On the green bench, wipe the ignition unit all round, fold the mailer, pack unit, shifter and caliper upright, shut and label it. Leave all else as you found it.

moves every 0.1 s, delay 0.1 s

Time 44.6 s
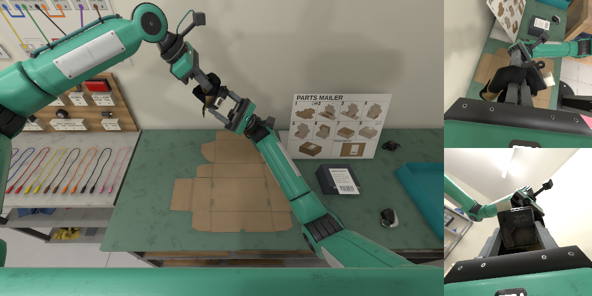C551 R495586365429430495547447571063e570644284 L494579367561579505508501400003e383561320 E500550

L502503488
L489519498
L484525508
L489520512
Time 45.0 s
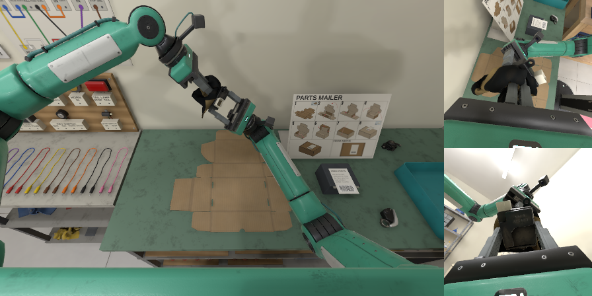C551 R495586366428431495546447571063e571644284 L491584367562579505507500400003e381564318 E500550

L500505502
L511492487
L516485478
L515486479
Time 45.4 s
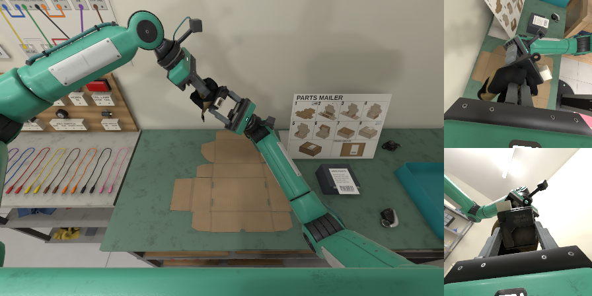C551 R495586365428430495546447571063e571644284 L492582365561579505508501400003e381563318 E500550

L506498493
L497511509
L491519518
L490518516
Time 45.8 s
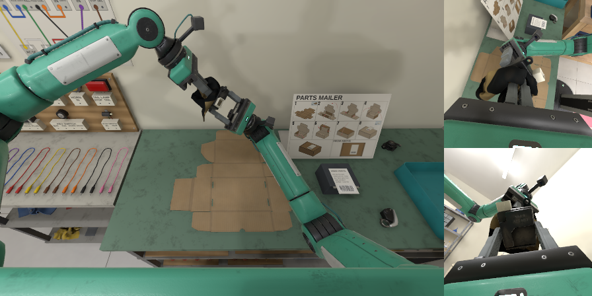C551 R495586366428431495546447571063e570644284 L491584367561579504507500400003e381565318 E500550

L496510495
L503500475
L510492469
L512489475
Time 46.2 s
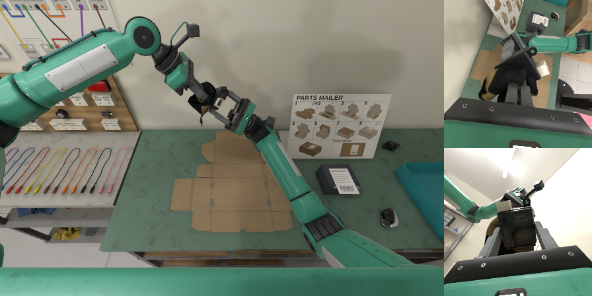C551 R495586365428431494546447571063e571644284 L490584362561579505508501400003e378566316 E500550

L506499493
L497511509
L491519518
L491517517
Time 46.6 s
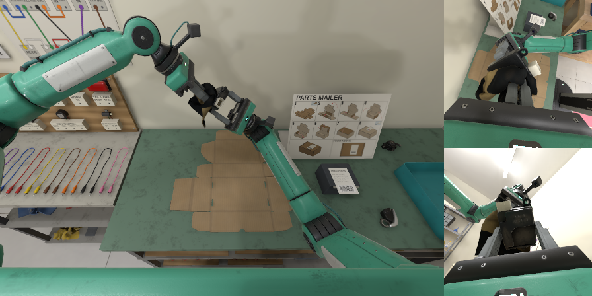C551 R495586366428431495546447571063e571643284 L489586364561579504507500400003e378567316 E500550

L500505502
L510492486
L516485478
L515483478
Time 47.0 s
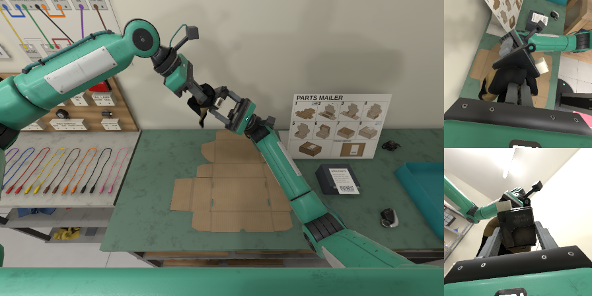C551 R495586365428431494546447571063e571644284 L490584362561579505508501400003e378566316 E500550

L504483485
L491482493
L478475497
L469466498
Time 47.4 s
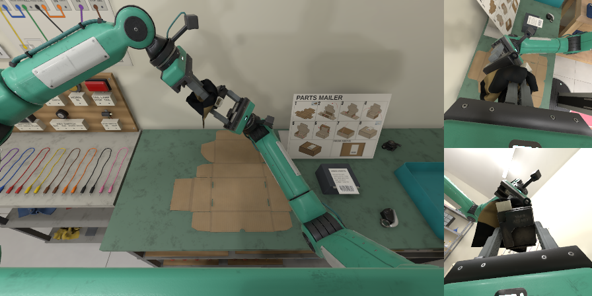C551 R494585365428431495546447571063e570643284 L487576358561579504507500400003e376563314 E500550

L466462498
L467464498
L480478498
L493492499
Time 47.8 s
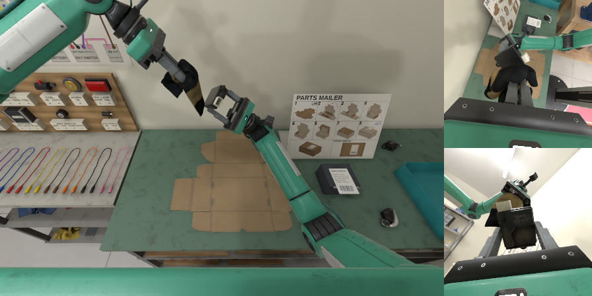C551 R494585365428431495546447571063e571643284 L474563358561579504507500400003e370559310 E500550

hold
L502499499
hold
hold
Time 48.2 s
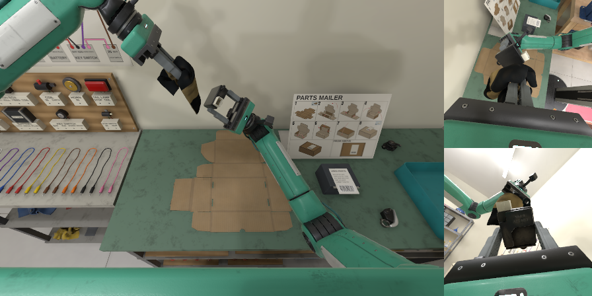C551 R494585365428431495546447571063e570643284 L474563358561579504507500400003e370558310 E500550

hold
hold
hold
L501499499
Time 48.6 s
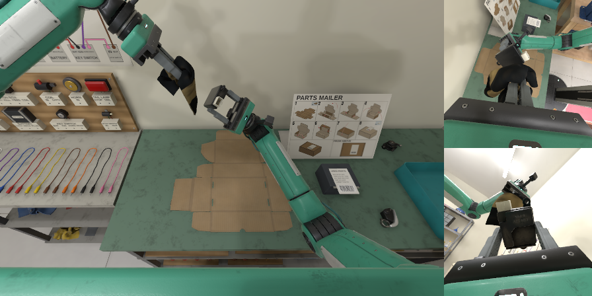C551 R494585365428431495546447571063e570643284 L474563358561579504507500400003e370558310 E500550

hold
hold
hold
hold
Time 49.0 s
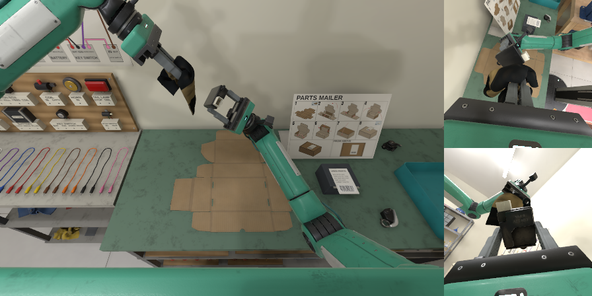C551 R494585365428431495546447571063e570643284 L474563358561579504507500400003e370558310 E500550

hold
hold
hold
hold
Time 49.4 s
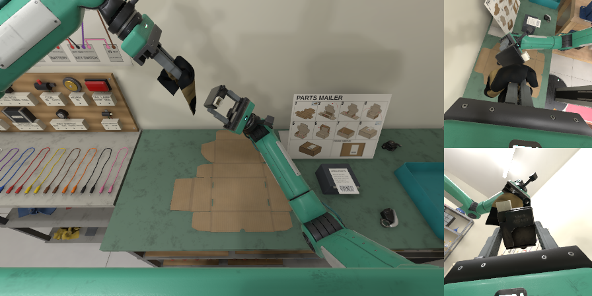C551 R494585365428431495546447571063e570643284 L474563358561579504507500400003e370558310 E500550

hold
hold
hold
hold
hold
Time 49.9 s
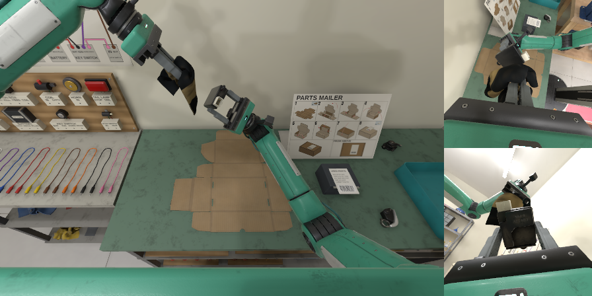C551 R494585365428431495546447571063e570643284 L474563358561579504507500400003e370558310 E500550

hold
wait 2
R500512501495505483500e522499495 L503516502511502498500
R500526504490510465500 L505533506521505496500
R503533504488513457500 L506541506526506495500
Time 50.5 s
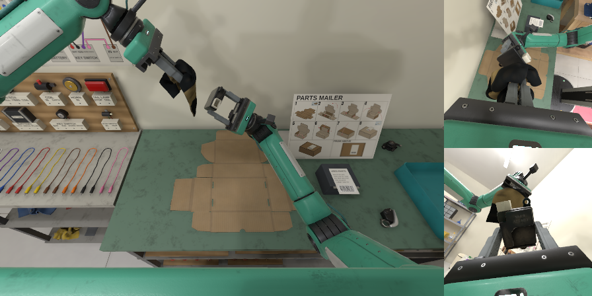C551 R493591366413450505537442573063e581642282 L475570359564576513504514401003e367564307 E500550

R504534504489513458500 L506539506526505495500e485528481
R506532504489513460500 L505536506525505495500e485526480
R507530503490512463500 L504534505523505496500
R509528502491511465500 L509529506517504497500
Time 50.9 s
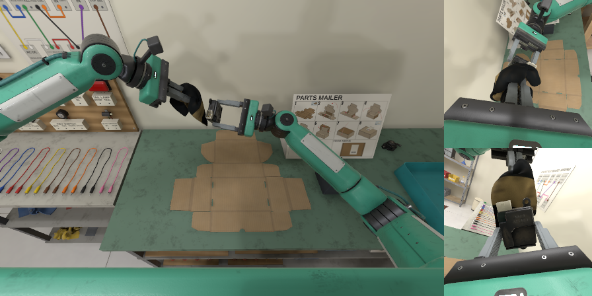C551 R494605368404508526516440578063e614618291 L477586363571562533498548413003e360575299 E500550

R510527501491510466500 L517523508
R511524502491509469500 L523520511
R508514502494507481500 L526520513
R503504500498503493500e498489507 L526520513
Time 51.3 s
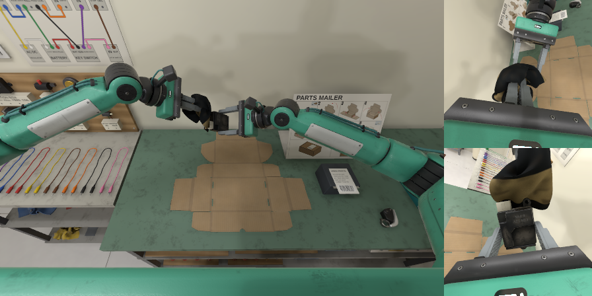C551 R498615369419549534502446584063e621595301 L485596368572559536498554416003e366581304 E500550

L523518510
R500498498500500500500 L518514507
L510507503
hold
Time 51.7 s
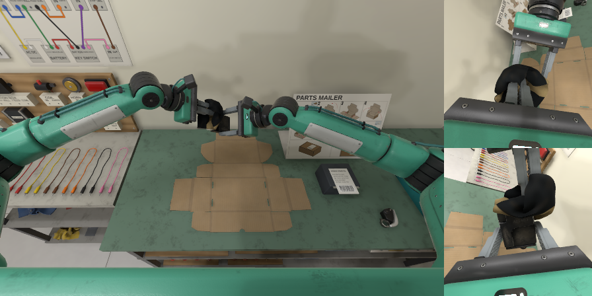C551 R498615369420550534502446584063e621594302 L493602371572559536498554416003e372585308 E500550

L500500499
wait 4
L501500499
L502502499
L503504495
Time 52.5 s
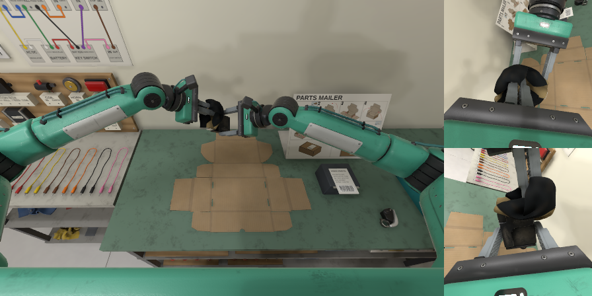C551 R498615369421550534502446584063e621594302 L493602371572559536498554416003e373585308 E500550

L503507490
L502509487500500500500
L501509489
L502504497
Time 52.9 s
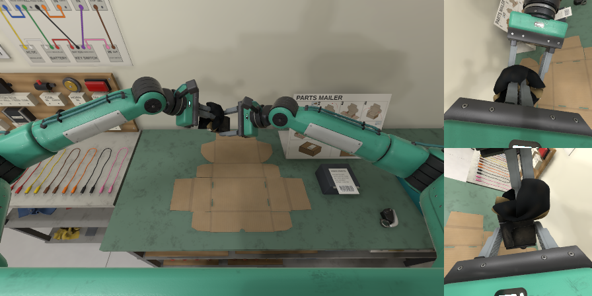C551 R498616369421551534502446584063e621594302 L493605368572559537498555416003e371587307 E500550

L502498506
L502495511
L502495510
L502500502
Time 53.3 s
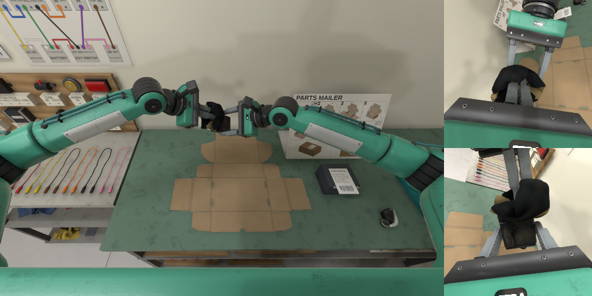C551 R498616370421551534503447585063e621594302 L493604370572559536498554416003e373586308 E500550

L502505494
L502508489
L502509489
L503505496
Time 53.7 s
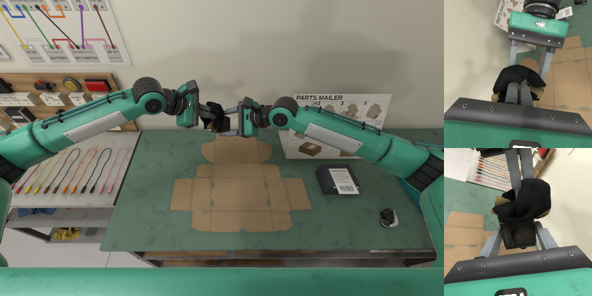C551 R498616369421551534502447585063e621594302 L493605368572559537498555416003e372587307 E500550

L502499505
L503496510
L502495511
L501500504
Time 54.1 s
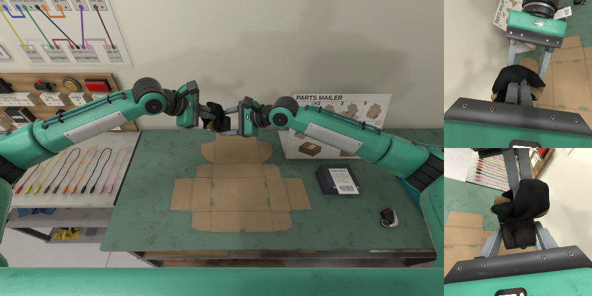C551 R498616370421551534503447585063e621594302 L494604370572559536498554416003e373586308 E500550

R497496496 L500507495
L501510489
L501510489
L502505497
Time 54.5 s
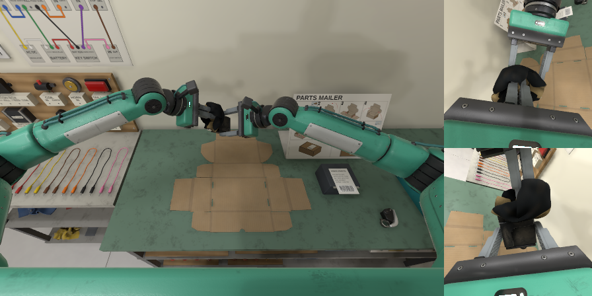C551 R498616370421551534502447585063e621594302 L493605368572559537498555416003e372587307 E500550

L503500506
L503496510
L502496510
L501500503
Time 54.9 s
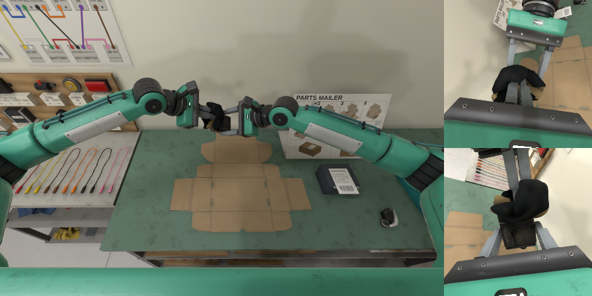C551 R498616370421551535503447585063e621594302 L493604370572559536498554416003e373587308 E500550

L502505495
L502509489
L502510489
L502505497
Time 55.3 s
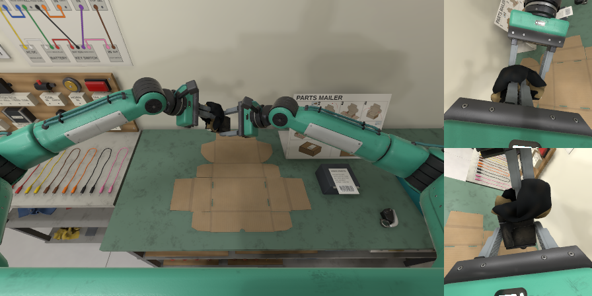C551 R498616370421551534502447585063e621594302 L493605369572559537498555416003e372588306 E500550

L502500505
L503497510
L501494511
L494490504
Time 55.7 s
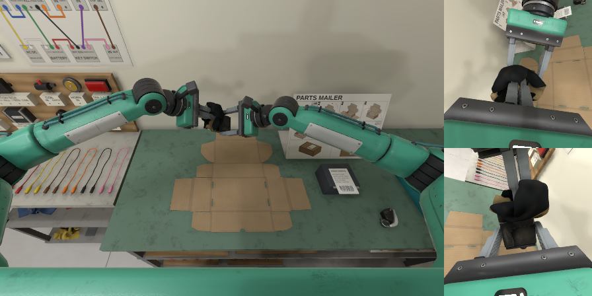C551 R498616370421551535503447585063e621594302 L493604370572559536498554416003e373587308 E500550

L486487495
L476479487
L468472483
L465469480
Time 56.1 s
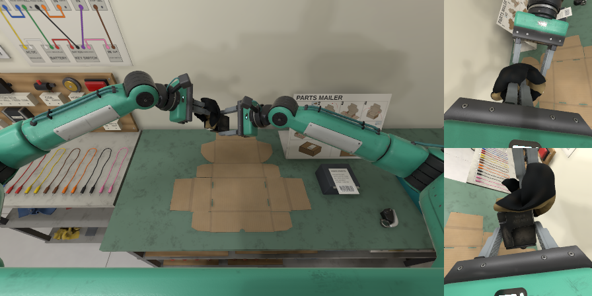C551 R497615369420550534502446584063e621594302 L486597368572559537498555416003e365582302 E500550

L467471481
L479481487
hold
hold
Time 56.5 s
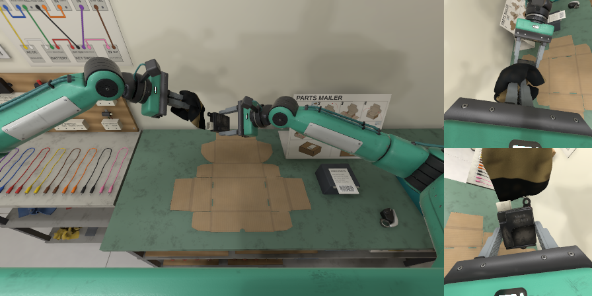C551 R498615370420550534502446584063e621594302 L475588362572559537498554416003e358578296 E500550

hold
hold
hold
hold
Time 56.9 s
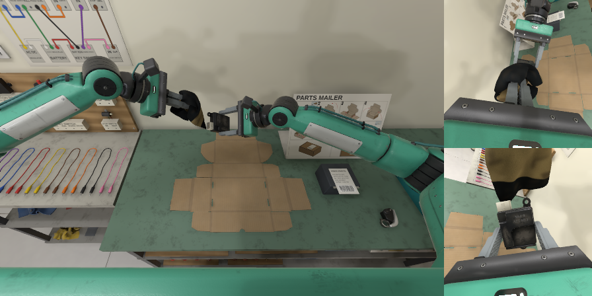C551 R497615369420550534502446584063e621594302 L475588362572559536498554416003e358578296 E500550

hold
hold
hold
hold
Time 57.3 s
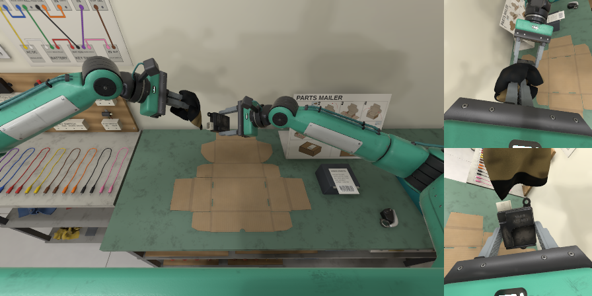C551 R498615369420550534502446584063e621594302 L475588363572559536498554416003e358578296 E500550

hold
hold
hold
hold
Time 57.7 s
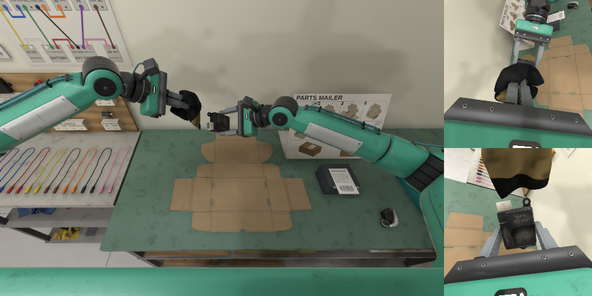C551 R498615369420550534502446584063e621594302 L475588363572559536498554416003e358578296 E500550

hold
hold
hold
hold
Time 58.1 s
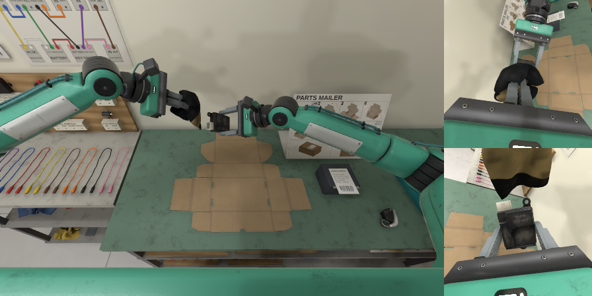C551 R498615369420550534502446584063e621594302 L475588363572559536498554416003e358578296 E500550

hold
hold
R503523487491506491500 L499522494492499502500
R506547475482512481500 L498546489484499504500
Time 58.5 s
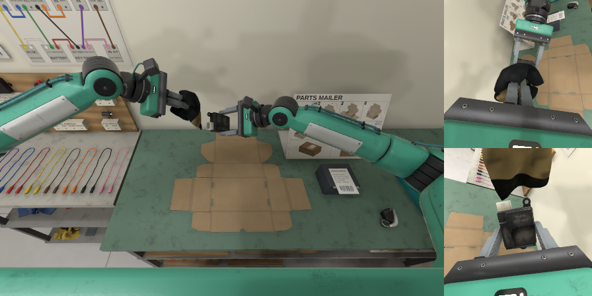C551 R498616369421551534502447585063e621594302 L475589362572560536498553416003e358579296 E500550

R506557470479516477500 L498557487481499504500
R507556470479516476500 L498555487481499504500e506512503
R508556469478516476500 L498555487481499505500
R509555468478515476500 L499555486481499505500
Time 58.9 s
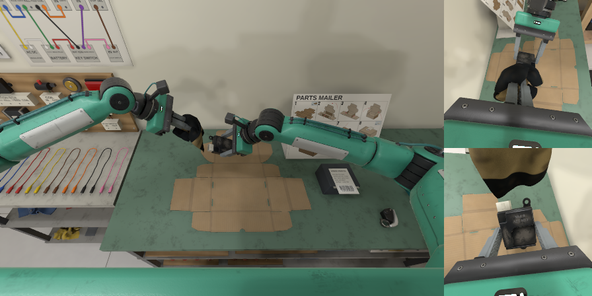C551 R500640357450583527510474596063e613597307 L474613358567572519497528404003e361585296 E500550

R509554469478515476500 L499555486481499505500
R508553471480515478500 L498550487482499505500
R505549479487510485500e473515506 L499531491488499503500
R503544488494504493500e485514500 L500510496
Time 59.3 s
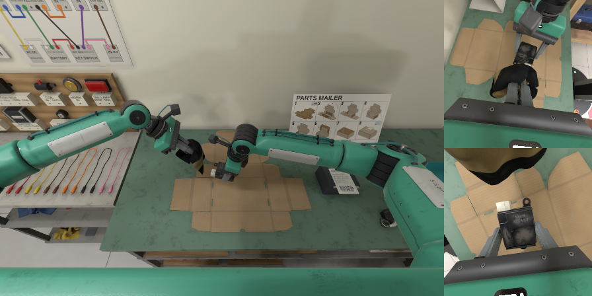C551 R503666344485599505527499596063e600603312 L473636352562579499498500400003e365591297 E500550

R502540494
R501538496
R501523499
R501507500
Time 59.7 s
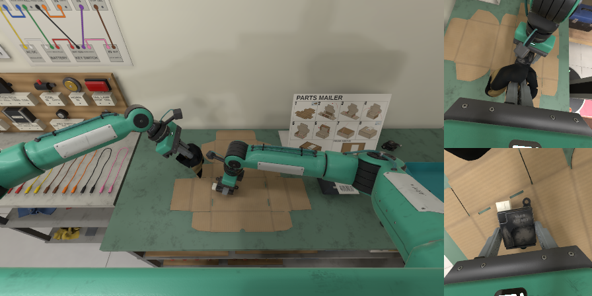C551 R504681343487599503528501596063e597609310 L473636352561579499498500400003e364591298 E500550

hold
L501499499
hold
hold
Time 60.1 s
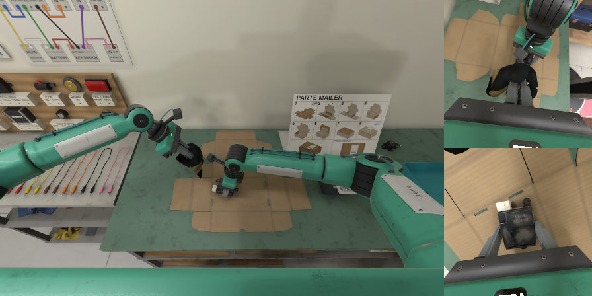C551 R504681343487599504528500596063e597609310 L473636353561579499498500400003e365591298 E500550

hold
R501499500
hold
hold
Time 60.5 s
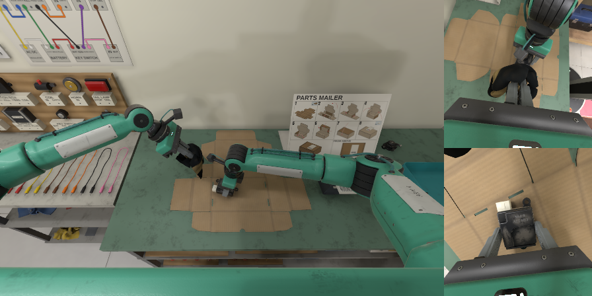C551 R504681343487599504528500596063e597609310 L473636353561579499498500400003e365591298 E500550

hold
hold
hold
R501500499
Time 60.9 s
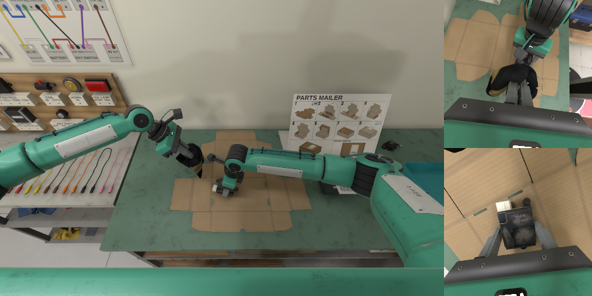C551 R504681343487599504528500596063e597609310 L473636353561579499498500400003e365591298 E500550

R501503499
R501505499
R500505499
R500504499
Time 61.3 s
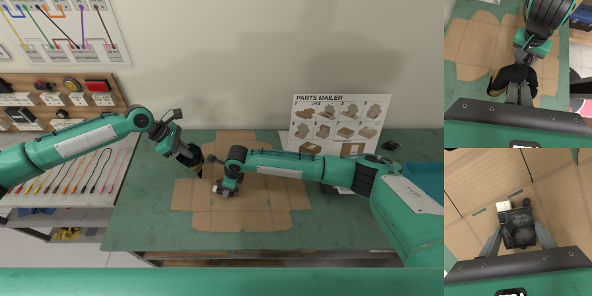C551 R504683343486599504528500596063e597610309 L473636353561579499498500400003e365591298 E500550

R501499499
R501498499
hold
hold
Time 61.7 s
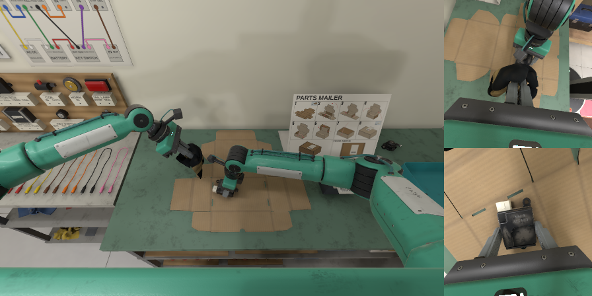C551 R504683343487599504528500596063e597610309 L473636353561579499498500400003e365592298 E500550

hold
hold
R500499499500500500511
hold
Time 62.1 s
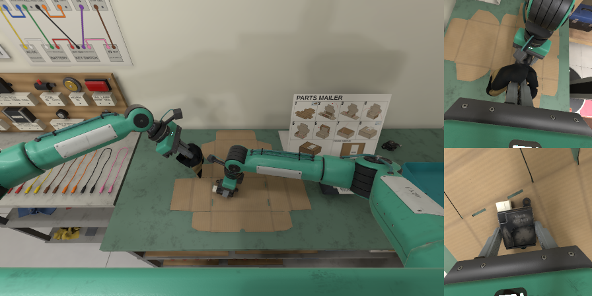C551 R504683343487599503528500596063e597610309 L473636353561579499498500400003e365591298 E500550

hold
hold
hold
hold
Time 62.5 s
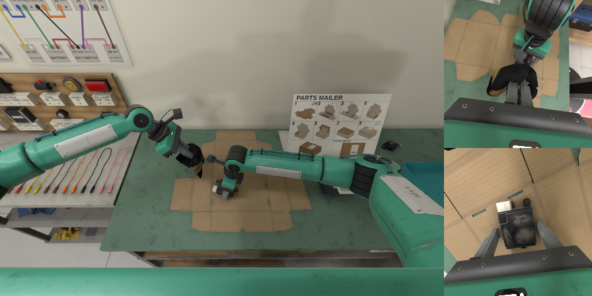C551 R504683343487599503528500596074e597610309 L473636353561579499498500400003e365591298 E500550

hold
hold
hold
hold
R501499499
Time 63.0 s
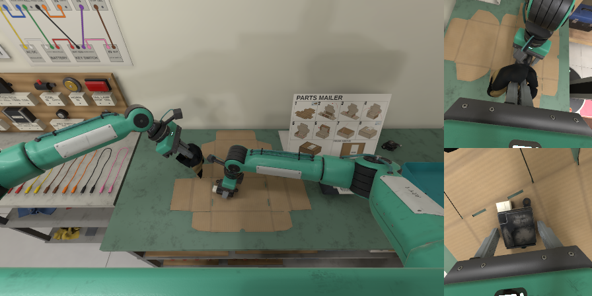C551 R504683343487599503528500596074e597610309 L473636353561579499498500400003e365592298 E500550

hold
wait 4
R503500498504500513500 L521511495
R505500497507500525500 L541524491
R509499497508500530500 L553530488
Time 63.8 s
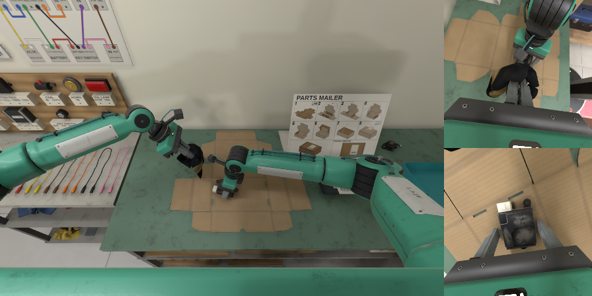C551 R505683343470595508528500596074e607612303 L481641351562579498498500400003e370595301 E500550

R508497497509499531500 L552528489
R506497497509499532500 L549529488e536521517
R506496497508500530500 L545527490e535519515
R505496499506501519500 L528517493e523512509
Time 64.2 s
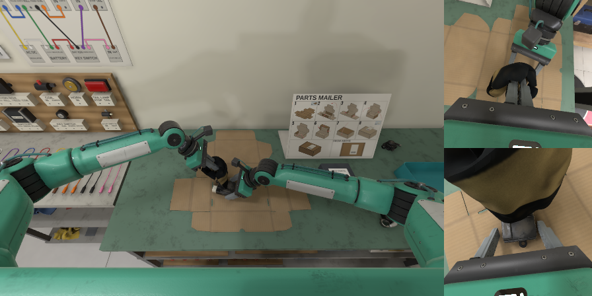C551 R506683342436575517527501596074e621615287 L499652347561579498498500400003e384605308 E500550

R503498500503501507460 L511508497
R499498500501500501460 L507515499
R498499499500500500460 L513530499
R499499499500500500490 L517537499
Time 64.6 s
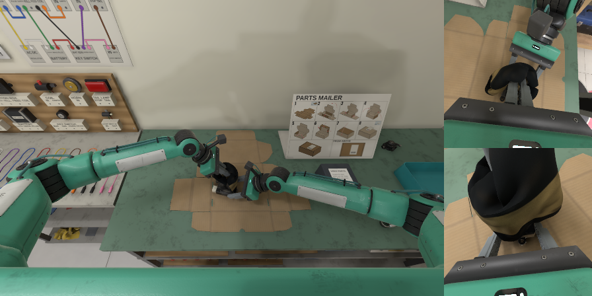C551 R508682342429567521527500596063e623616285 L506660346561579499498500400003e390609309 E500550

R500499499500500500490 L515535499
R500499499500500500490 L509530498
L502523498
L499513499
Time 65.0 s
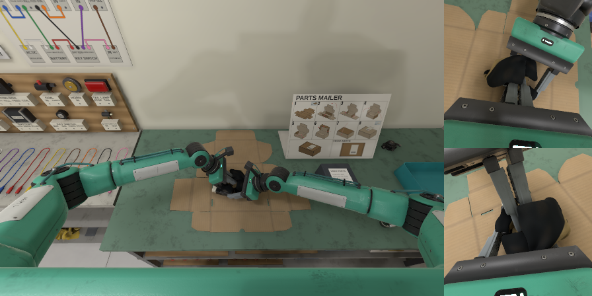C551 R507682342428567520527500596063e622616285 L511675346561579498498500400003e395616307 E500550

L499504500
hold
hold
hold
